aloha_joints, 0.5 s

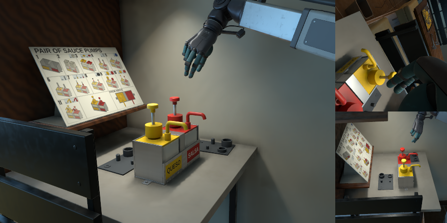R joints 30 109 163 36 -97 -114, 663 -235 331, 42 -20 -89, 14 98 -15, 60, tips 15 10 122, 23 85 123, 6 85 123, -8 32 78, -19 33 71. Torso joints 705. Base. Camera 385 603 388, 40 -89 -22, -91 -41 -3
[0.523, 1.898, 0.163, 0.625, -1.684, -1.993, 0.64, 0.015, 0.010, 0.122, 0.023, 0.085, 0.123, 0.006, 0.085, 0.123, -0.008, 0.032, 0.078, -0.019, 0.033, 0.071, 0.705, 0.000, 0.000, 0.000]

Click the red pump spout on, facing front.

done
